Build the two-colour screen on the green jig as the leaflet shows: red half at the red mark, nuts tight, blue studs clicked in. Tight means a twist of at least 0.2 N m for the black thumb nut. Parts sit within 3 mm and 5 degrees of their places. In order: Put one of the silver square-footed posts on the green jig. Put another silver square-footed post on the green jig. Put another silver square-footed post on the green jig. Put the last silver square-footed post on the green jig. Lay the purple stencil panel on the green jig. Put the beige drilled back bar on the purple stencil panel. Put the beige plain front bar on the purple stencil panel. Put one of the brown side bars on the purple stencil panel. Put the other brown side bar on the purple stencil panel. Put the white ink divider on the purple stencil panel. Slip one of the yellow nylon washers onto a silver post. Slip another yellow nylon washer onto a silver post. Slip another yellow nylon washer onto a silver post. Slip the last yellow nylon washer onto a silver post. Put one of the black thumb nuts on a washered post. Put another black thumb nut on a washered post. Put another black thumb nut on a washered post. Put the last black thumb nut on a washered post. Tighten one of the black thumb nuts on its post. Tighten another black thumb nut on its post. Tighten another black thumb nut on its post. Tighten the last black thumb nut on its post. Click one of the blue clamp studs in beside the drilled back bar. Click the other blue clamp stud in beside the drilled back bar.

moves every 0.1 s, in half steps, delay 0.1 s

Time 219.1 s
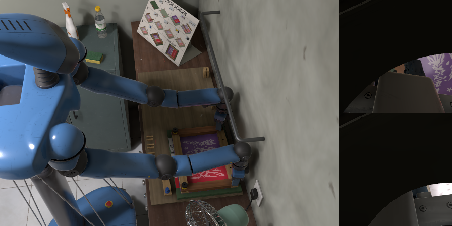C551 R576873452500600500506500400033e498815434 L565873529501600500471500404033e485815525

R497500500500382500500 L500500500500384500500
R500498500500384500500 L498500499500384500500
R500498500500384500500 L500498500500382500500
R500498500500382500500 L500498500500382500500
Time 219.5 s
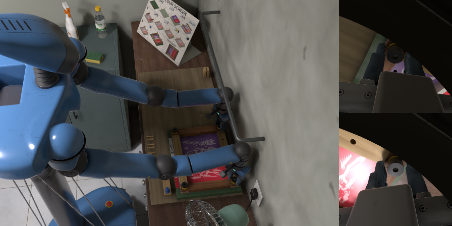C551 R576873453500600500581500442033e498816434 L565873529500600500557500418033e485814525

R498500499500382500500 L500498500500382500500
R500500500500384500500 L497500500500384500500
R500500500500410500485 L499500502500410500485
R500498500501456498500 L500500500500456500500
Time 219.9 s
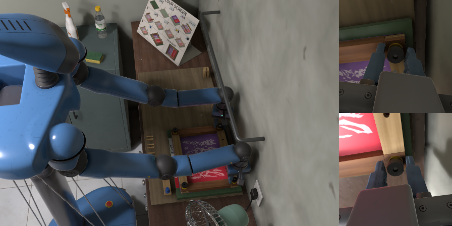C551 R576873453500600500597500524033e498815434 L565873529500600500599500490033e486814525

hold
hold
hold
hold
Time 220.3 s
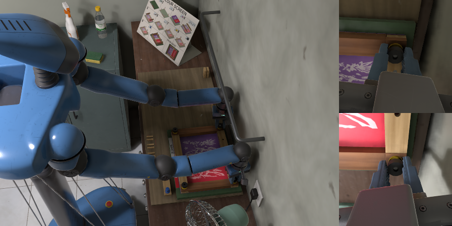C551 R576873453500600501594499535025e498816434 L565873529500600500600500501025e486814525

R500500500499500502492
L498498499500500500492
hold
hold
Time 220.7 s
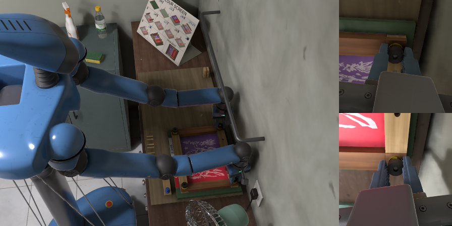C551 R576873453500600500594500535025e499815434 L565873529500600500600500501025e486814525

R498500499498550499500 L500500500500550500500
R498500499498600499500 L500500500500600500500
R500500500500616500500 L498500499500616500500
R500500500500616500500 L498500499500616500500
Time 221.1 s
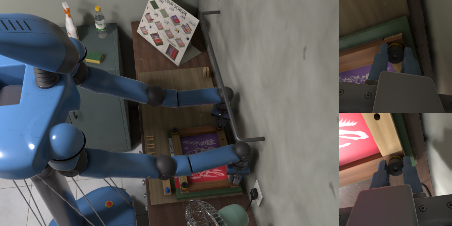C551 R576873453500600500599500487025e498816434 L565873529500600500589500454025e486814525

R500500500500616500500 L498500499499616502500
R500500500501618498500 L498500499499618502500
R500500500501618498500 L497500500499618502500
R500500500500616500500 L497500500499616502500
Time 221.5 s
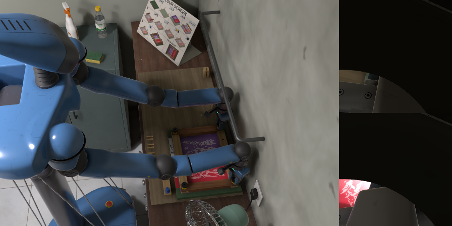C551 R576873453500600499552499415025e498816434 L566873529500600500520500402025e485814525

R500500500500616500500 L498500499499616502500
R500500500501618498500 L498500499500618500500
R500500500501618498500 L498500499500618500500
R500500500501618498500 L498500499499618502500
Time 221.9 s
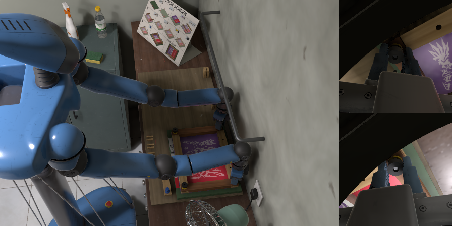C551 R576873453500600499466499406025e498815434 L566873529501600500436501423025e485814525

R500500500500616500500 L498500499499616502500
R500500500500616500500 L497500500500616500500
R501500498501618498500 L497500500500618500500
R501500498501610498510 L497500500499610502510
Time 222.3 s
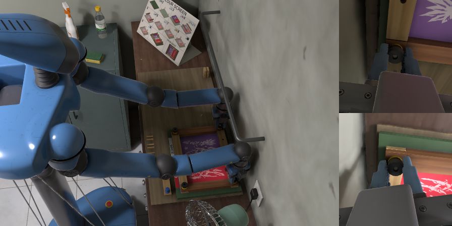C551 R576873453499600500406499467025e499815434 L566873529501600500400501501025e485815525

R501500498500568500508 L497498500499568502508
hold
R500500500500504497500
hold
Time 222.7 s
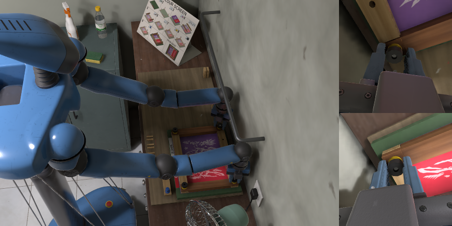C551 R576873453499600500400499508033e499815434 L565873529500600500409501542033e485815525

hold
R500498500500490500500 L500500500500492500500
R500498500500450500500 L500500500500452500500
R500498500500406500500 L500500500502406501500
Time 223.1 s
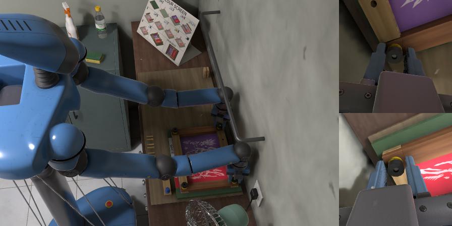C551 R576873453500600500400500500033e498816434 L565873529500600500406500535033e485815525

R500498500500386500500 L500498500502386501500
R498500499500384500500 L500498500501384498500
R498500499500384500500 L500498500501384498500
R498500499500382500500 L498500499500382500500
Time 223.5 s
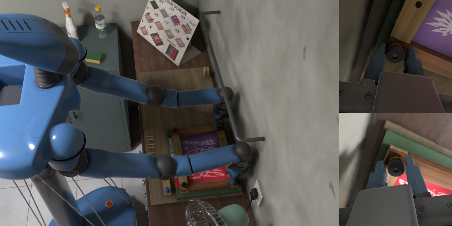C551 R576874452500600500434500425033e498815434 L565873529500600500412500452033e485814525

R500498500500382500500 L500500500500382500500
R499498502500382500500 L500500500500382500500
R499498502500382500500 L500498500500384500500
R500500500498384499500 L497498500500384500500
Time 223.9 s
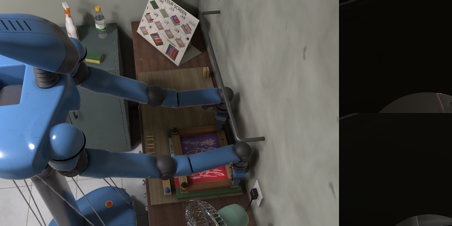C551 R576873453500600500517500401033e498815434 L566874529500600500482500402033e486814525

R500500500498384499500 L497498500500382500500
R498500499500384500500 L500500500500382500500
R498498499500382500500 L500500500502384501500
R500498500500382500500 L500498500502384501500
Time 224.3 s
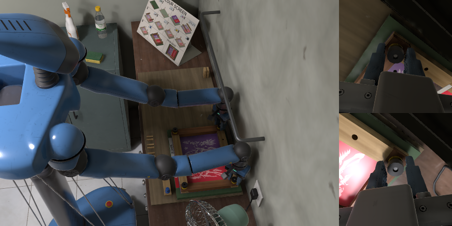C551 R576873452500600500587500451033e498816434 L565874529500600500566500425033e485814525

R500500500500384500500 L500498500501384498500
R500500500500392500486 L500498500501390498486
R499500502500432500500 L498500499500432500500
R499498502500476500500 L498500499500478500500
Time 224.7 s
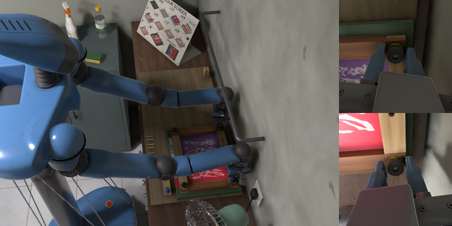C551 R576874452500600500595500530033e498816434 L565873529500600500600500496033e486814525

L500500500500496500500
hold
hold
R500498500500508500494 L499500502500508500494
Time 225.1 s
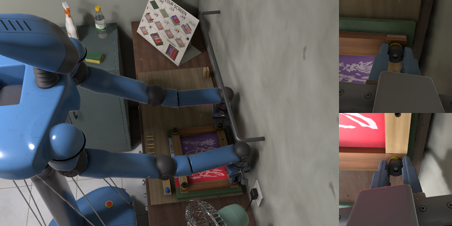C551 R576874453500600500594500535023e498816434 L565873529500600500600500501024e486813525

R500498500500550500500 L499500502500550500500
R500498500500594500500 L500500500500594500500
R500498500500614500500 L500500500500614500500
R500498500500618500500 L500500500500616500500
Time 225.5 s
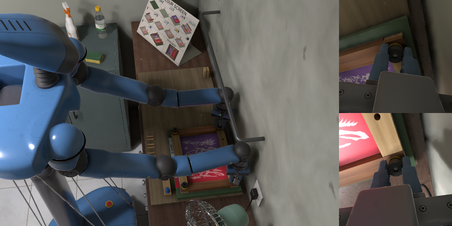C551 R576874453500600500599500488023e498816434 L565873529500600500589500455023e486814525

R500498500500618500500 L500500500499618502500
R500498500500616500500 L500500500499618502500
R500498500500616500500 L498500499498618499500
R500498500500618500500 L498500499498616499500
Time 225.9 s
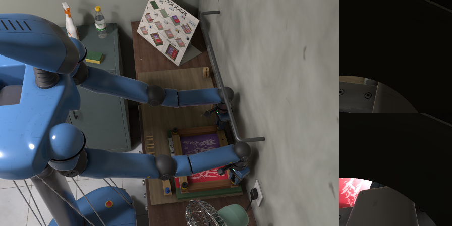C551 R576874453500600500553500415023e498816434 L565873529500600500520500402023e486813525

R500498500500618500500 L500500500499616502500
R500498500500616500500 L500500500499618502500
R500498500501618498500 L498500499500618500500
R500500500501618498500 L498500499500616500500
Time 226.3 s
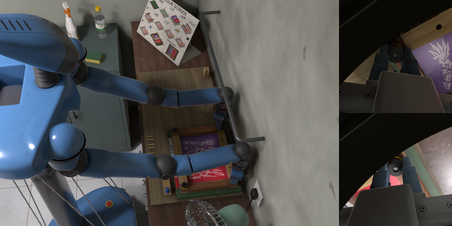C551 R576874453500600499467499406023e498815434 L565873529500600500436500423023e486813525

R500498500500616500500 L498500499500618500500
R500498500500616500500 L498500499499618502500
R500498500501618498500 L498500499499618502500
R500498500501610498510 L498500499500608500510
